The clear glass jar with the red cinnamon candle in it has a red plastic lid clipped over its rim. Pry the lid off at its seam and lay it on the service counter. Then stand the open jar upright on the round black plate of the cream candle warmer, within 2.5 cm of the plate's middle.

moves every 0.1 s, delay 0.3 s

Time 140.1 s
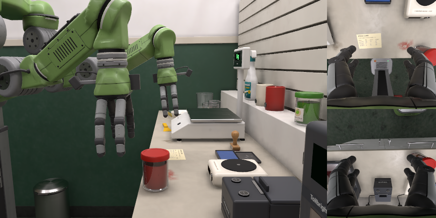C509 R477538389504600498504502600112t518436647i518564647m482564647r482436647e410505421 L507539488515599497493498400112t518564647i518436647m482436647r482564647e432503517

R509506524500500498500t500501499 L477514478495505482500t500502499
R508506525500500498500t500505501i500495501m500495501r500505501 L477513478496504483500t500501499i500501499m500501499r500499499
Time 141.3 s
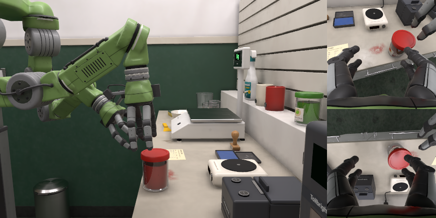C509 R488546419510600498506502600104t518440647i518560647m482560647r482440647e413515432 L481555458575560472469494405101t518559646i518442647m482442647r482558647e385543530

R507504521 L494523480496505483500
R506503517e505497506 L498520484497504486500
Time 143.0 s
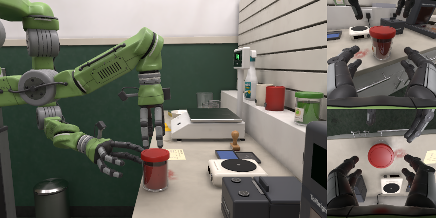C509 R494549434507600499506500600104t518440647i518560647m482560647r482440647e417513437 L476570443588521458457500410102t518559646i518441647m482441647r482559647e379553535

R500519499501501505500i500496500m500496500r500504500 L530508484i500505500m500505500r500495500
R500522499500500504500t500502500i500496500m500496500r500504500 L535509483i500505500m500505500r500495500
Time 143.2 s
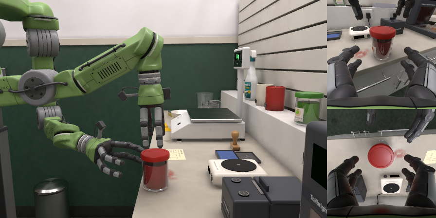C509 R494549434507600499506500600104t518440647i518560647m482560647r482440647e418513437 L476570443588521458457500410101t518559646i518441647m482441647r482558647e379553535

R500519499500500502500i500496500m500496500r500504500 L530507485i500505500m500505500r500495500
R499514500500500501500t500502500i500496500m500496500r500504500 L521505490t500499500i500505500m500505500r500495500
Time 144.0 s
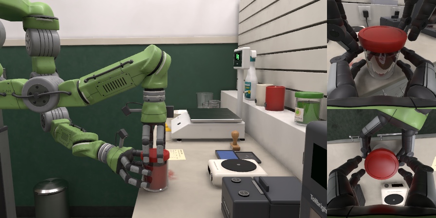C509 R494561434500600500507500600085t518448647i518550647m482550647r482450647e420518437 L494575434588521458457500410079t518549646i518454646m482454646r482546646e391552521

Rt500504500i500495500m500495500r500505500 Lt500496500i500505500m500501500r500500501
Rt500504500i500495500m500495500r500500499 Lt500496500i500500501r500500501
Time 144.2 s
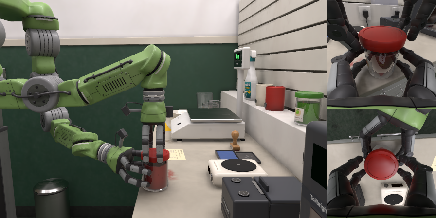C509 R494560434500600500507500600080t518450647i518547647m482547647r482453647e420518437 L493575434588521458457500410074t518547646i518457646m482457646r482544646e391552521

Rt500504500i500501500m500501500r500499500 Lt500499500
Rt500504500i500501500m500501500 Lt500487499i500519497m500519498r500480497
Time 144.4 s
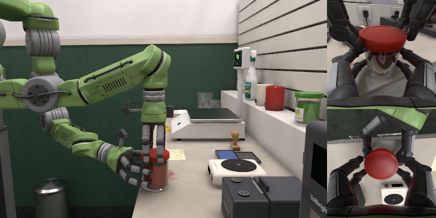C509 R494561434500600500507500600076t518452647i518544647m482544647r482455647e420518437 L493575434588521458457500410071t518545646i518458646m482457646r482543646e391552521

Rt500504500 Lt500474495i500538490m500538491r500462490
R499499500502500500500t500505499i500490499m500490499r500510499 Lt500464490i500550480m500550481r500450481
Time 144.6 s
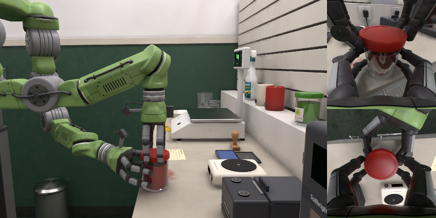C509 R494561434500600500507500600073t518454647i518543647m482544647r482455647e420518437 L493575434588521458457500410070t518544646i518458647m482457646r482544647e391552521

R499498500504500500500t500519497i500470494m500470494r500529495 Li500549482m500549482r500451482
R499496500507500499500t500531492i500454486m500454486r500545487 Lt500466491
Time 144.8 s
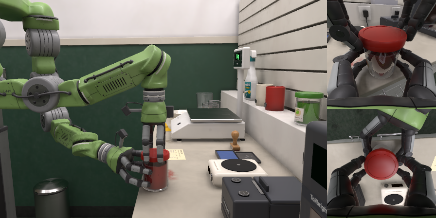C509 R494561434500600500507500600072t518456647i518544647m482545647r482454647e420518437 L493575434588521458457500410067t518542646i518459647m482459646r482542647e391552521

R499495499510500499500t500534491i500451483m500451483r500549485
R499495498512500499500m500453484
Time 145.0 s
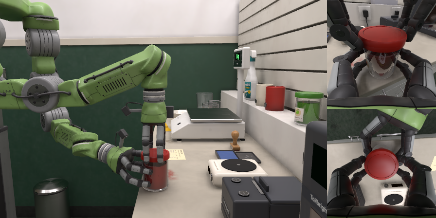C509 R494561434500600501507499600070t518457647i518543647m482544647r482455646e420518437 L494575434588521458457500410066t518541646i518460647m482459646r482541646e391552521

R499493498512500499500
R499490499508500500500i500453483r500548484
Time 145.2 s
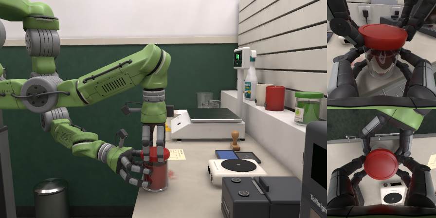C509 R494560434501600508507492599065t519459646i518540646m482540646r482457646e420518436 L494575434588521458457500410065t518541646i518460646m482460646r482541646e391552521

R499487501502500500500
R499485502496500500500
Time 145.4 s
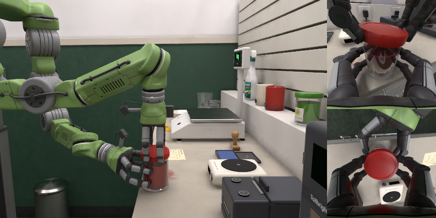C509 R494559433501599514507486599065t520459646i518540646m482540646r482458646e420518434 L494575434588521458457500410065t518541646i518460646m482460646r482541646e391552521

R498486503492500500500
R499489503493500500500e502487506
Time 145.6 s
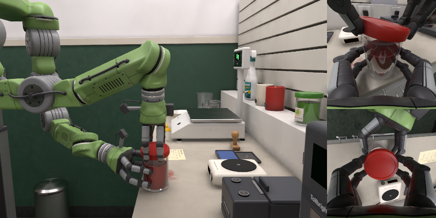C509 R494557433501598521507479597065t520459646i518540646m482540646r482458646e420517432 L494575434588521458457500410065t518541646i518460646m482460646r482541646e391552521

R499494502 Le501500499
R499497500499500500500
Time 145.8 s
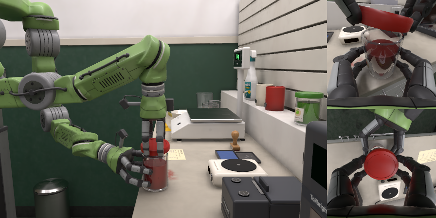C509 R494554433501598517507483598065t520459646i518540646m482540646r482458646e420515432 L494575434588521458457500410065t518541646i518460646m482460646r482541646e391552521

hold
hold
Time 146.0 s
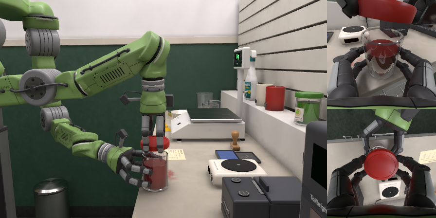C509 R495552434501599513506487599065t520459646i518540646m482540646r482458646e420513434 L493575434588521458457500410065t518541646i518460646m482460646r482541646e391551521

hold
hold
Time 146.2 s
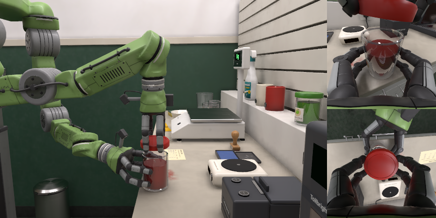C509 R494552433501599513507487599065t520459646i518540646m482540646r482458646e420512434 L493575434588521458457500410065t518541646i518460646m482460646r482541646e391552521

R498499502
hold
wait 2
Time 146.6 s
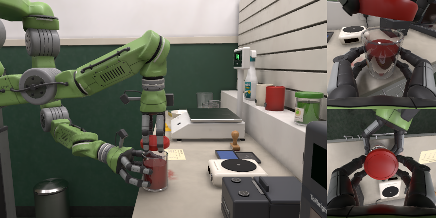C509 R494552433501599513507487599065t520459646i518540646m482540646r482458646e420512434 L493575434588521458457500410065t518541646i518460646m482460646r482541646e391552521

R503499489498500500500
R507498476497500500500
R510498465497500500500
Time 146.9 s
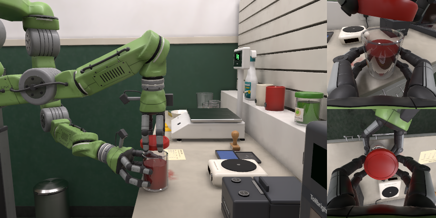C509 R494552434501599513507487599065t520459646i518540646m482540646r482458646e420512434 L493575434588521458457500410065t518541646i518460646m482460646r482541646e391552521

R512499458496500500500 L501498501
R513502455495500500500i501453483m501453483r501547484 L509492502
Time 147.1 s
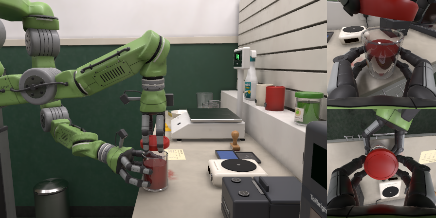C509 R495552432501599512507488599065t520459646i518540646m482540646r482458646e421512433 L493575434588521458457500410065t518541646i518460646m482460646r482541646e391552521

R513508457495500500500i501453483m501453483r501547484 L520484504500500500500
R511521464495500500500i501453483m501453483r501548484 L532473506
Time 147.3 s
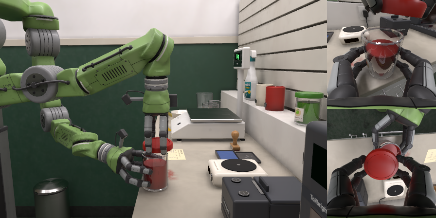C509 R497551424501600510507490599065t520459646i518540646m482540646r482458646e423510431 L493575434588521458457500410065t518541646i518460646m482460646r482541646e391552521

R508533473495500500500i501453483m501453483r501548484e507514491 L539467508500498500500
R503542485496500499500i501453483m501453483r501548484e502518497 L543466509500496500500e526486486
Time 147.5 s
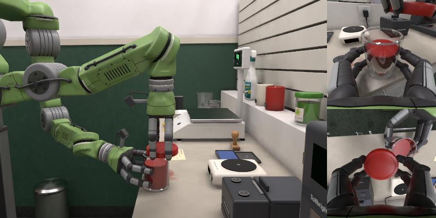C509 R500552414500600507507493600065t520459646i518540646m482540646r482458646e427509427 L495574434588521458457500410065t518541646i518460646m482460646r482541646e391552521

R500545494i501453483m501453483r501547484e498511500 L544471510500496500500e529488485
R498541500i502453483m502453483r502547484 L547480510500495500500
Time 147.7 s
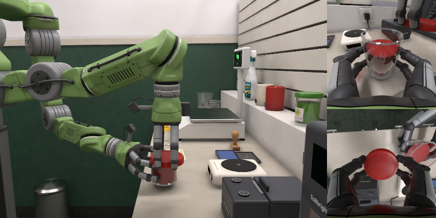C509 R503556406499600504507497600065t520459646i518540646m482540646r482458646e430509424 L502569435588521458457500410065t518541646i518460646m482460646r482541646e395549519

R499532502i502453483m502453483r502548484 L550486510500495499500
R498523502499500499500i502453483m502453483r502548484 L551494511500495500500
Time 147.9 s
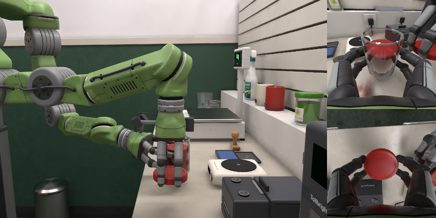C509 R504565402499600501506499600065t520459646i518540646m482540646r482458646e431512423 L512562437589521460459500409065t518541646i518460646m482460646r482541646e400546516

R498513501i502453483m502453483r502548484 L551497511500495500500
R499505501i502453483m502453483r502547484 L548499511500495500500
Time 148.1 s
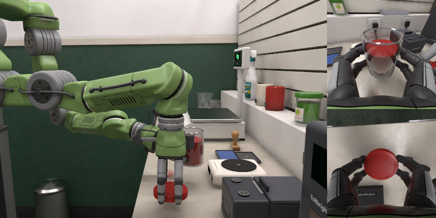C509 R504574401499600500507500600065t520459646i518540646m482540646r482458646e430514423 L522558439591521463462500407065t518541646i518460646m482460646r482541646e407543513

Ri502453483m502453483r502547484 L543502510500495500500
Ri502453483m502453483r502548484 L533504507500496500500
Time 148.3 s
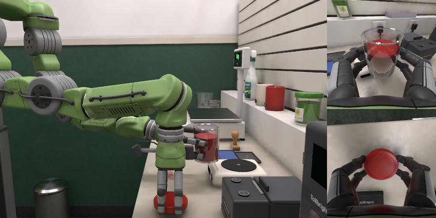C509 R504580401499600500507500600065t520459646i518540646m482540646r482458646e430517423 L533557441592521467466500406065t518541646i518460646m482460646r482541646e414539509

Ri502453483m502453483r502548484 L521504505
Ri502453483m502453483r502548484 L509502503499499500500
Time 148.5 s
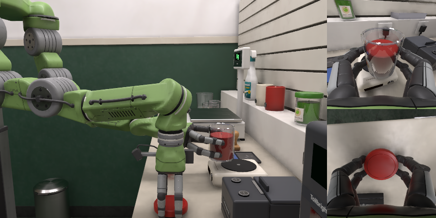C509 R504581401499600500507500600065t520459646i518540646m482540646r482458646e430518423 L545557443593521470469500405065t518541646i518460646m482460646r482541646e423535506

Rt498533491i502453483m502453483r502547484e502509499
Ri502453483m502453483r502547484 L497498501500500500500
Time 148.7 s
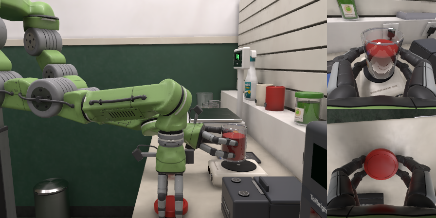C509 R504582401500600500507500600065t520459646i518540646m482540646r482458646e429518423 L553559444594521473472501404065t518541646i518460646m482460646r482541646e430530503

Ri502453483m502453483r502547484
Ri502453483m502453483r502547484
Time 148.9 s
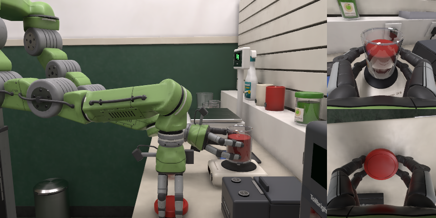C509 R504582401500600500507500600065t520459646i518540646m482540646r482458646e429518423 L556560445594521474473500404065t518541646i518460646m482460646r482541646e433528502

Ri502453483m502453483r502547484
Ri502453483m502453483r502547484 L498497502
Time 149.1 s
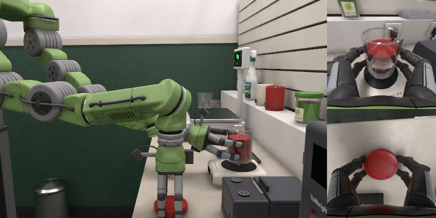C509 R504581401500600500506500600065t519459646i518540646m482540646r482458646e429521423 L556560445594521474473500404065t518541646i518460646m482460646r482541646e433528502

Rt499517497i501475495m501475495r501526496 L498498502e503493499
Rt501500500i500499500m500499500r500500501 L497502502
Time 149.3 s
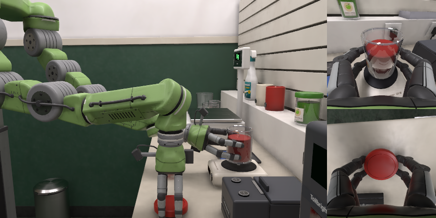C509 R504581401500600500507500600065t519459646i518540646m482540646r482458646e429521423 L556560444594521474473500404065t518541646i518460646m482460646r482541646e433528502

Rt500499500i500501500m500501500r500499500 L497504502
Rt500499500i500501500m500501500r500499500 L497506503
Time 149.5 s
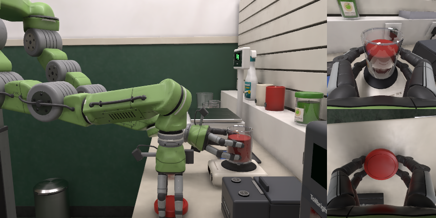C509 R504581401500600500507500600065t519459646i518540646m482540646r482458646e429521423 L556560444594521474473500404065t518541646i518460646m482460646r482541646e433528502

R498499501t499499500i500501500m500501500r500499500 L498502502
Rt500498500i500502500m500502500r500498500 L497502502499500500500
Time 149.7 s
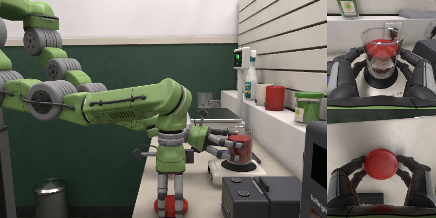C509 R504581401500600500507500600067t519458646i518541646m482541646r482457646e429520423 L556560444594521474473500404065t518541646i518460646m482460646r482541646e434527502

Rt499492500i500509500m500508500r500492500 L497500502
Rt499485500i500516500m500516500r500485500
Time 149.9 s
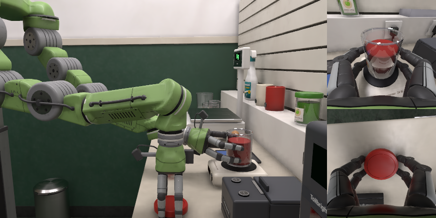C509 R504581401500600500507500600070t519456646i518543646m482543646r482455646e429520423 L556563445594521474473500404065t518541646i518460646m482460646r482541646e434527501

Rt499485500i500516500m500517500r500486500
Rt500492500i500509500m500510500r500492500
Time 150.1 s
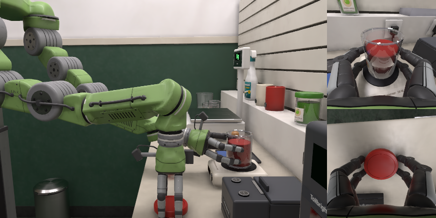C509 R504582401500600500507500600072t519455646i518543646m482543646r482454647e429520423 L556563445594521474473500404065t518541646i518460646m482460646r482541646e434526501

Rm500503500r500498500
R499497501 L498499502t500476495i500536491m500536491r500464491
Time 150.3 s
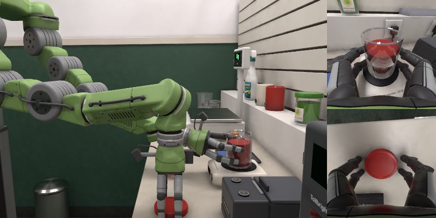C509 R504581401500600500507500600094t518445646i518554647m482554647r482444647e429520423 L556563445594520473473500404065t518541646i518460646m482460646r482541646e434526501

R499491501 Lt500493499i500511499m500511499r500489499
R499483501 L497499502t500501500i500499500m500499500r500501500
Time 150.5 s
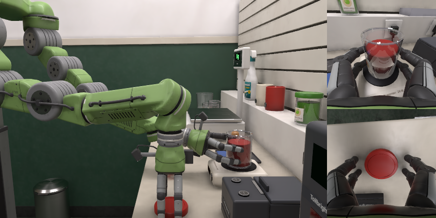C509 R504581401500600500507500600104t518440646i518560647m482560647r482440647e429520423 L556563445594521473473500404065t518541646i518460646m482460646r482541646e434526501

R498475501 Lt500501500i500499500m500499500r500501500
R496469501 Lt500501500i500499500m500499500r500501500
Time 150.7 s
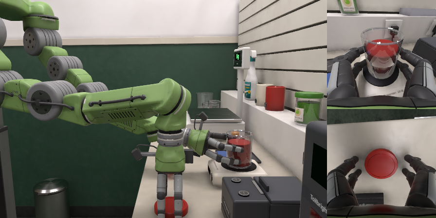C509 R504581401500600500507500600104t518440646i518560647m482560647r482440647e429520423 L556563445594520473473500404065t518541646i518460646m482459646r482541646e435526501

R492466499 Lt500502500i500498500m500499500r500501500
R488466498 L495498503t500505500i500493500m500494500r500505500
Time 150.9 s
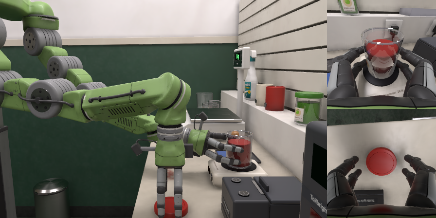C509 R504577401500600500507500600104t518440646i518560647m482560647r482440647e429519423 L556563445594521474473500404069t518543646i518458647m482458646r482543647e435526501

R485468498 L489496505t500511500i500488500m500488500r500512500
R484470498 L481493506t500514500i500485500m500484500r500515500
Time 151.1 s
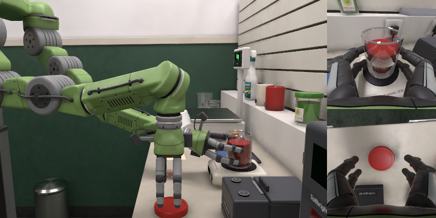C509 R503572401500600500507500600104t518440646i518560647m482560647r482440647e429517423 L556563445594521474473500404070t518544646i518458647m482457646r482544647e434526501

R485476498 L471490509t500512500i500487500m500486500r500514500e470530515
R488483498 L464486511500500499500m500492500r500508500e465533518
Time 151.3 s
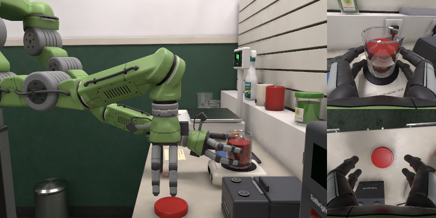C509 R501565400500600500507500600104t518440646i518560647m482560647r482440647e427514423 L555564445594521474473499404075t518546646i518455647m482456646r482545647e434527502

R493491499 L460484511
L461480511
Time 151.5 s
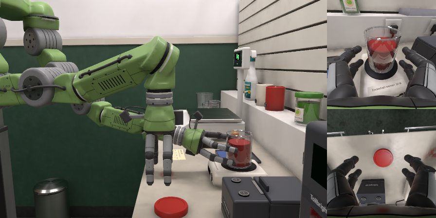C509 R498557400501600499507500600104t518440646i518560647m482560647r482440647e425512423 L551562446594521474473499404097t518557646i518444647m482443647r482557647e429532504

L464478511
L468477510
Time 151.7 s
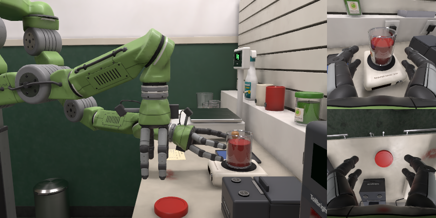C509 R496555399500600500507500600104t518440646i518560647m482560647r482440647e424510423 L545560448594521473473499404105t518561646i518440647m482439647r482561647e422539508

L474480508
L482484506
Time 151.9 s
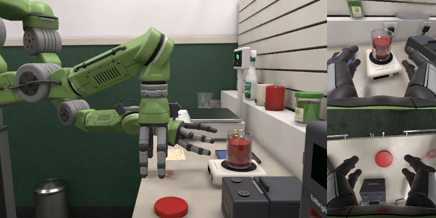C509 R495554399500600500507500600104t518440646i518560647m482560647r482440647e424509423 L536557450594521473473499404107t518561646i518439647m482438647r482562647e414544512

L491491503
hold
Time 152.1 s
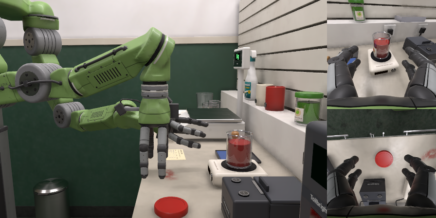C509 R495554399500600500507500600104t518440646i518560647m482560647r482440647e424509423 L528551453594521473473500404107t518561646i518439647m482438647r482562647e408546515

hold
hold
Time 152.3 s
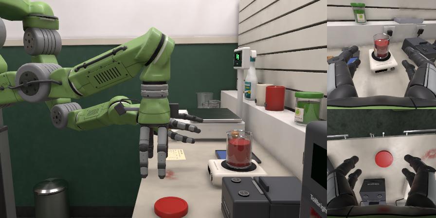C509 R495554399500600500507500600104t518440646i518560647m482560647r482440647e424509423 L525549453594521473473500404107t518561646i518439647m482438647r482562647e405547517

hold
hold
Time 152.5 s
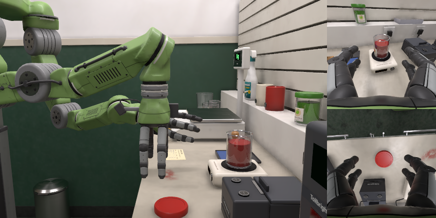C509 R495554399500600500507500600104t518440646i518560647m482560647r482440647e424509423 L524548453594520474473500404107t518561646i518439647m482438647r482562647e405548517

hold
hold
